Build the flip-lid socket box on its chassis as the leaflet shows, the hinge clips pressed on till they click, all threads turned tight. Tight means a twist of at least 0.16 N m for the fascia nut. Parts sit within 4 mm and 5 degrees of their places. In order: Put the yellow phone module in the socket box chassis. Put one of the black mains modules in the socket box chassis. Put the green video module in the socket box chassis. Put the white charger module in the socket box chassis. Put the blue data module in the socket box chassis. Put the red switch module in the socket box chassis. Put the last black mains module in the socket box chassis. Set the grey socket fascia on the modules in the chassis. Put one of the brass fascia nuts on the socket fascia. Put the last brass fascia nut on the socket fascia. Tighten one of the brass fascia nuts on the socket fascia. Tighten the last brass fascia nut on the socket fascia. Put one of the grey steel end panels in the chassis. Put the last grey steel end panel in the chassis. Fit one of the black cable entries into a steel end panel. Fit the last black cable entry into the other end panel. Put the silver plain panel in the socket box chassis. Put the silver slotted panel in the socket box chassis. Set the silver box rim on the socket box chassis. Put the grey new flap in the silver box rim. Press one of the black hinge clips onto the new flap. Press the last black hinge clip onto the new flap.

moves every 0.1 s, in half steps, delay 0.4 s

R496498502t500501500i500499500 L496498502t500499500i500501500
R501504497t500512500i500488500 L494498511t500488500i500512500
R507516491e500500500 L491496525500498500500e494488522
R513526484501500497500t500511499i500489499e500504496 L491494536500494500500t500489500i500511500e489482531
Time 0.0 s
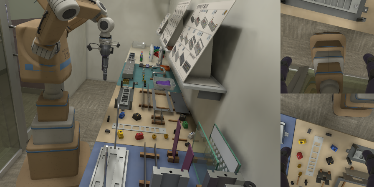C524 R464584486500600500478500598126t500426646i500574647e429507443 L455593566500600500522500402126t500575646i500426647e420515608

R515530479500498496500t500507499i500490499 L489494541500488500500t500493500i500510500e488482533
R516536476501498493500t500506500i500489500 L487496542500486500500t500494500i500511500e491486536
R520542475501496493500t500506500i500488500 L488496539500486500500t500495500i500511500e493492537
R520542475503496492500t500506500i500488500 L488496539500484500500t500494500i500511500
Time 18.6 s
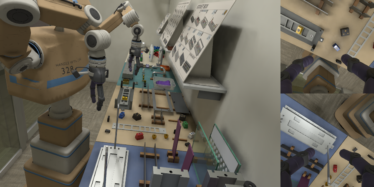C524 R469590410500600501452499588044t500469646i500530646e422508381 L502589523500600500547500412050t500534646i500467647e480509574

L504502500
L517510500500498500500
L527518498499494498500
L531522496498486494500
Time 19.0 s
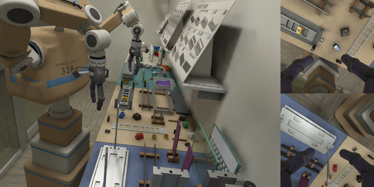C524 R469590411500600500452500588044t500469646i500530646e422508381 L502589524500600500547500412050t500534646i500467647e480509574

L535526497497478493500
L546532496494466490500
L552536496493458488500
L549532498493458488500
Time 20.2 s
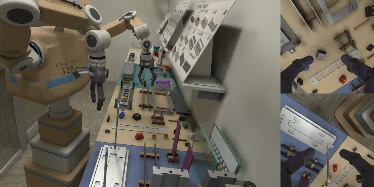C524 R469590411500600500452500588044t500469646i500530646e422508381 L527606521517598493587482454050t500534646i500467647e490521572

L542532498478454489500
L540528497478456489500
L542528496477456490500
L548532496473452492500
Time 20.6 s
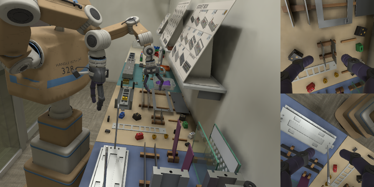C524 R469590411500600500452500588044t500469646i500530646e422508381 L539615520529595488595470496050t500534646i500467647e494528573

L550536497471450492500
L549536498470452490500
L544532497471458492500
L538528498474466493500
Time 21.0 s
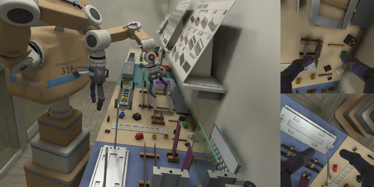C524 R469590411500600500452500588044t500469646i500530646e422508381 L549621519539591484589467532050t500534646i500467647e496536575

L542528496474466493500
L552536496469460493500e508548488
L561544495465458495500e508556482
L561544497464460495500e506560483
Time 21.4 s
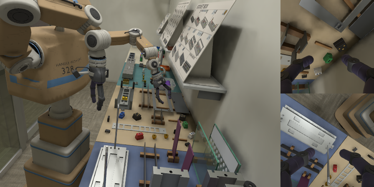C524 R469590411500600500452500588044t500469646i500530646e422508381 L559629519549585481571473565050t500534646i500467647e499546575

L557540496470468495500e503558480
L545532499479480496500e503546475
L533522497488490496500
L529522497
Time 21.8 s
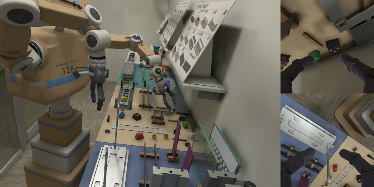C524 R469590411500600500452500588044t500469646i500530646e422508381 L571637518557579478549488586050t500534646i500467647e500555573

L523514497
L511504500499500498500
L500500500
hold
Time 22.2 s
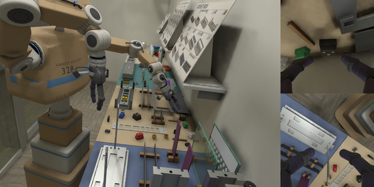C524 R469590411500600500452500588044t500469646i500530646e422508381 L581645517562575476536500593050t500534646i500467647e501565569

hold
hold
L506504498
L511512495
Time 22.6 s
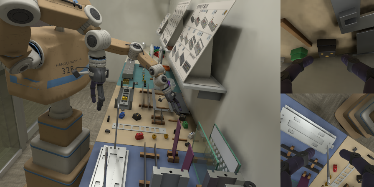C524 R469590411500600500452500588044t500469646i500530646e422508381 L584646517562574476536500593050t500534646i500467647e501568566

L514518492
L516520491
L516518491
L511512495
L506506498
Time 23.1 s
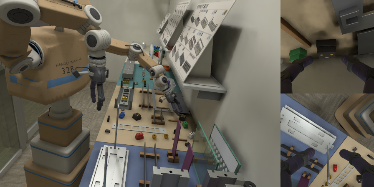C524 R469590411500600500452500588044t500469646i500530646e422508381 L585648517562574476536500593050t500534646i500467647e501569563

hold
hold
Lt500494500i500506500
Lt500488500i500512500
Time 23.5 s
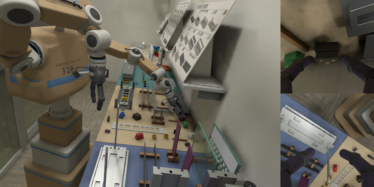C524 R469590411500600500452500588044t500469646i500530646e422508381 L589652515562575475536500593050t500534646i500467647e500575555

Lt500488500i500512500
Lt500496499i500507499
Lt500491497i500515495
Lt500485494i500523491
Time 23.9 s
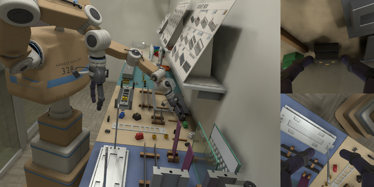C524 R469590411500600500452500588044t500469646i500530646e422508381 L590653515562574476536500593049t500533646i500468647e500575554

Lt500483494i500524491
Lt500482494i500524491
Lt500483494
hold
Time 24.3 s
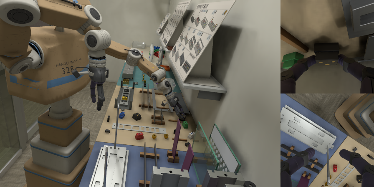C524 R469590411500600500452500588044t500469646i500530646e422508381 L590653515562574476536500593033t500525646i500476647e500575554

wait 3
L494494502
hold
L494494500
hold
hold
L496480502
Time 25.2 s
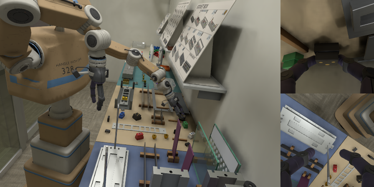C524 R469590411500600500452500588044t500469646i500530646e422508381 L589653515562574476536500593031t500524646i500476646e500575554

L493464503
L480454504
L468452502
L464454502500500500500
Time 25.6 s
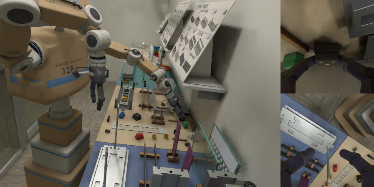C524 R469590411500600500452500588044t500469646i500530646e422508381 L589653515562574476536500593031t500524646i500476646e500575555

L466460501
L463458500
L461454501
L464456502e497466520
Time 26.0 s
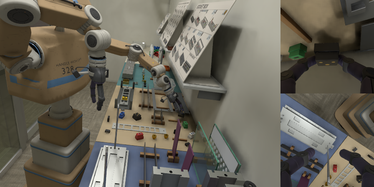C524 R469590411500600500452500588044t500469646i500530646e422508381 L586645515563574476536500593031t500524646i500476646e501568562

L468460500501504502500
L463456500501508502500
L457448500501510502500
L451438501501514502500
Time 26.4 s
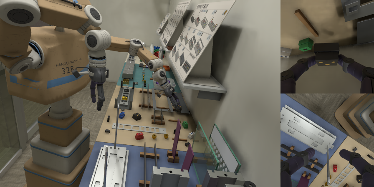C524 R469590411500600500452500588044t500469646i500530646e422508381 L579636515563574476536500593031t500524646i500476646e501561571

L448436499502518504500
L454448497502516504500
L462466496501512502500
L475496497501508502500
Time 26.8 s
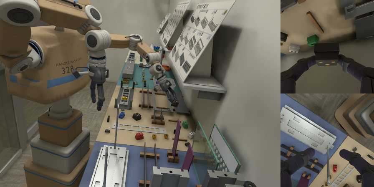C524 R469590411500600500452500588044t500469646i500530646e422508381 L571627515561574474540500592031t500524646i500476646e499554577

L487516499501506502500
L495518498
L497506499
hold
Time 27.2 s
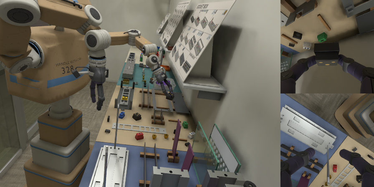C524 R469590411500600500452500588044t500469646i500530646e422508381 L562617515557575468549500587031t500524646i500476646e496548584

hold
hold
hold
L499498498
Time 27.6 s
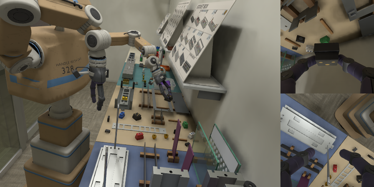C524 R469590411500600500452500588044t500469646i500530646e422508381 L561620515556576467552500586031t500524646i500476646e496550584

hold
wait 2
B500499502
B500498508
B500495518
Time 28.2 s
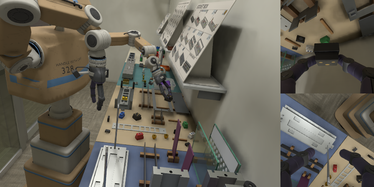C524 R469590411500600500452500588044t500469646i500530646e422508381 L561620514556576467552500586031t500524646i500476646e496550584

B500492528
B500490537
B500488545
B500485554
B500483562
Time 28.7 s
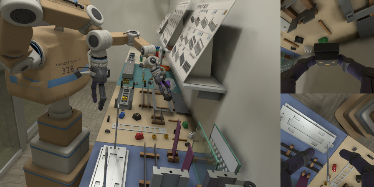C524 R471590412500600500450500587044t500469646i500530646e425508381 L560620518556576468550500587031t500524646i500476646e494550586

B501482568
B501480572
B501479577
B501477582
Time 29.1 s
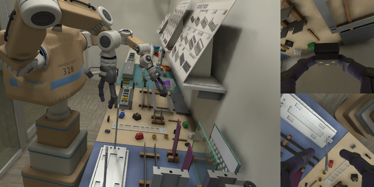C524 R479590416500600500439500580044t500469646i500530646e438508380 L554620533560576475538500593031t500524646i500476646e480550592

B501477584
B501477584
B501477585
B501478581
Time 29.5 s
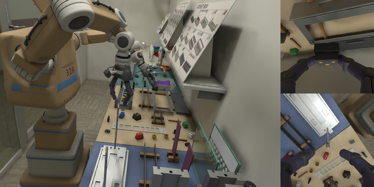C524 R492590426500600500424500565044t500469646i500530646e459508381 L541621555564576489518500598031t500524646i500476646e456550597

B501478580
B500478578
B500480573
B501482567
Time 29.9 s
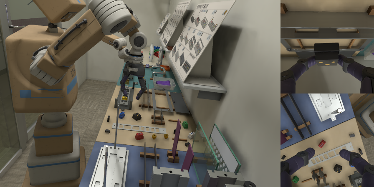C524 R503590440500600500411500545044t500469646i500530646e482508389 L519620577565576504493500600031t500524646i500476646e426550598

B501484559
B500485553
B500488543
B500491534
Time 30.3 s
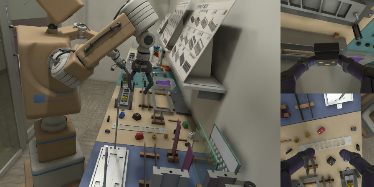C524 R510590455500600500403500523044t500469646i500530646e501508401 L495620592562576519471500596031t500524646i500476646e400550591

B500493525
B500496515
B500498506
hold
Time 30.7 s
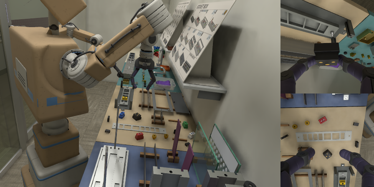C524 R514590466500600500400500508044t500469646i500530646e513508411 L477620600558576528457500590031t500524646i500476646e383550584

hold
L501498497
L509504494500502500500
L518512491500506500500
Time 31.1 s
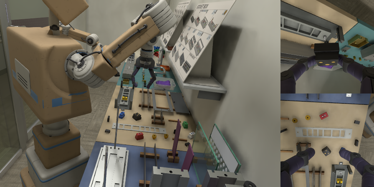C524 R514590470500600500400500503044t500469646i500530646e516508415 L471620601557576531452500588031t500524646i500476646e378550581

L531522485500516500500
L539530484500524500500
L537530485500526500500
L531526485500524500500
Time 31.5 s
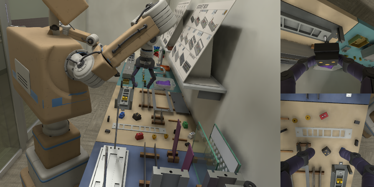C524 R514590470500600500400500503044t500469646i500530646e516508415 L472621601557576531453500588031t500524646i500476646e379550581

L529524486499524498500
L529524486499526498500
L530528488501528497500
L532532487501528497500
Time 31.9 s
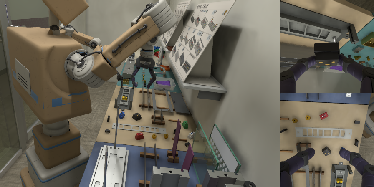C524 R514590470500600500400500503044t500469646i500530646e516508415 L479627598560577522466500594031t500524646i500476646e384554580

L533542486500528496500
L532546487500528496500
L521540489500520496500
L510530494
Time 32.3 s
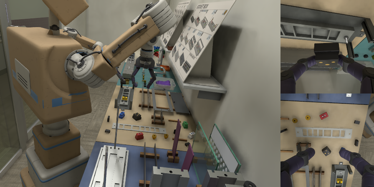C524 R514590470500600500400500503044t500469646i500530646e516508415 L486633596564576510484500599031t500524646i500476646e390559578

L503516497
hold
hold
L497496497
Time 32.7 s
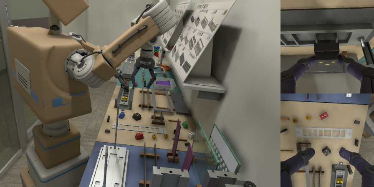C524 R514590470500600500400500503044t500469646i500530646e516508415 L493643593566575498503501600031t500524646i500476646e398566575

hold
hold
hold
hold
L496496500
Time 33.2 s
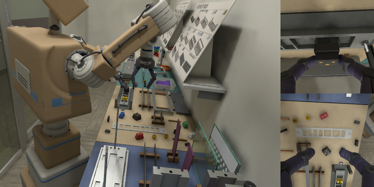C524 R514590470500600500400500503044t500469646i500530646e516508415 L493645593567574497503500600031t500524646i500476646e399568574

hold
L496496500500502500500
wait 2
L498496496
L498502496
L501510497501498502500
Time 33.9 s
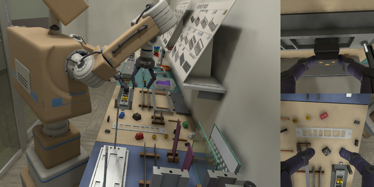C524 R514590470500600500400500503044t500469646i500530646e516508415 L493645593567574497504500600031t500524646i500476646e398568574

L502514499
L501512497
L499514498
L497516499
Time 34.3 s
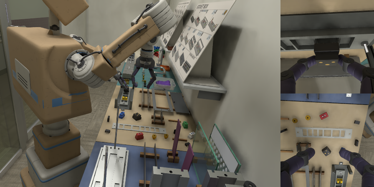C524 R514590470500600500400500503044t500469646i500530646e516508415 L493646593567574497504500600031t500524646i500476646e398568574

L497512497
L497504497
hold
hold
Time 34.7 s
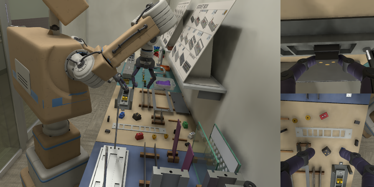C524 R514590470500600500400500503044t500469646i500530646e516508415 L494650593566575498503500600031t500524646i500476646e400571573

Lt500492498i500513497
Lt500501500i500501500
Lt500502500i500498500
Lt500504500i500496500
L499498498t500505500i500494500
Lt500505500i500494500
Lt500503500i500494500
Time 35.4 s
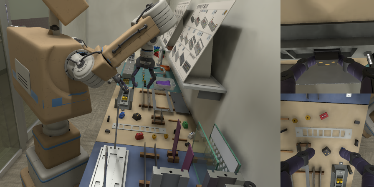C524 R514590470500600500400500503044t500469646i500530646e516508415 L493651593566575498503500600032t500525646i500476647e401572572

Lt500501500i500498500
L497488497
L493476499i500501500
L490466497
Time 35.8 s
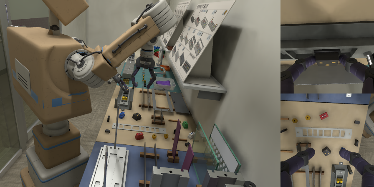C524 R514590470500600500400500503044t500469646i500530646e516508415 L493651593566575498503500600043t500530646i500471646e401572572

L488464498
L493472499
L496486500
hold
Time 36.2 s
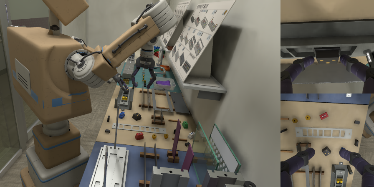C524 R514590470500600500400500503044t500469646i500530646e516508415 L493649593566575498503500600046t500531646i500469646e400571573

hold
R510508504t500498500i500502500 L493482494
R522518511499496498500 L487466490503502501500e492470507
R528524515500490496500 L480460487506508504500
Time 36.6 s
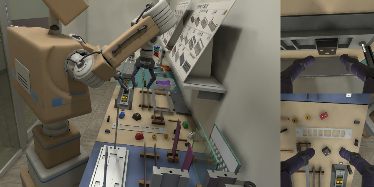C524 R514590470500600500400500503044t500469646i500530646e516508415 L492645593566575498503500600045t500531646i500469646e397567575

R531528518501482491500 L474460483510514509500
R541538522500470485500 L464452476518522512500
R552546528499460481500 L455442469524530516500
R559550528497454477500 L444436462526538522500
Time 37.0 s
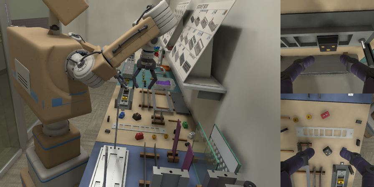C524 R517592471500600500400500502046t500468646i500531646e517509416 L491641593566575498504499600045t500531646i500469646e396564576

R558548526497452477500e511534543 L440436459529544525500
R548540522496456480500e512534534 L438438458528548526500
R537532517495464483500e510532530 L443444461526548526500
R539534517494462479500e510534530 L454454467520540522500
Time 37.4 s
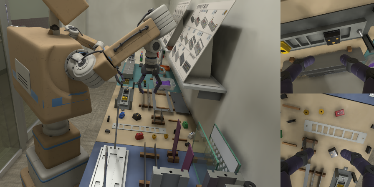C524 R526600476509600500402508482048t500468646i500532646e518512423 L484632588560580498519488597045t500531646i500469646e391553578

R544540519491456478500e508536536 L462462475516534519500
R549544521488452477500e509542537 L463464474514534518500
R549542521486454476500e508544536 L461462473512536519500
R543536515487460477500e508544529 L463466474512534519500
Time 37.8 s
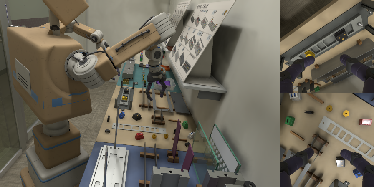C524 R537609481522598501414519453048t500468646i500532646e520518430 L471620580545589499551475582045t500531646i500469646e387537576

R538530513488466481500e507542523 L466470475509532516500
R545536514485462480500e509550522 L465468473509532516500e507476484
R554544515481456475500e509560527 L461464473509534518500e505476485
R556548516479456474500e509568527 L463466474507534517500
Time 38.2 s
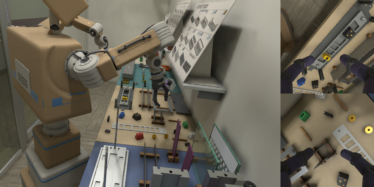C524 R548618486536593502438525426048t500468646i500532646e522526437 L463613575533594499573475564045t500531646i500469646e387528573

R553544513478460477500e506566521 L466470475504530516500
R548538511481468480500e504560516 L461466473504532516500
R540530508484474483500e503552512 L455460469505536517500
R542532507484474483500e504556509 L446454463506538519500
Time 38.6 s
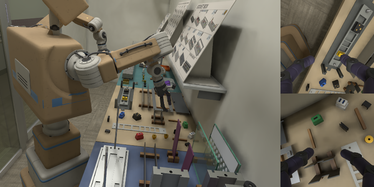C524 R558627489548587503465523409048t500468646i500532646e524536442 L455606570522598500588480542045t500531646i500469646e386521569

R548538506482474483500e501562508 L444454462503536518500
R549538504486480486500e499558507 L452460466502528514500
R540530503492486490500e499548503 L463468474499518509500
R535524501495492493500e498540501 L469474478
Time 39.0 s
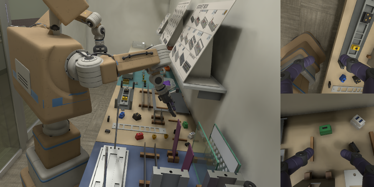C524 R569635492559581503490511401048t500468646i500532646e525548445 L447600565511599499598489519045t500531646i500469646e385515565

R529522497 L473480481499502503500
R518510497 L482486488
hold
hold
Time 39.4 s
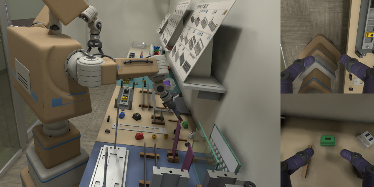C524 R579643493565575504506501400048t500468646i500532646e525559446 L437591558502600501600498499045t500531646i500469646e381508560

hold
hold
R497496499
hold
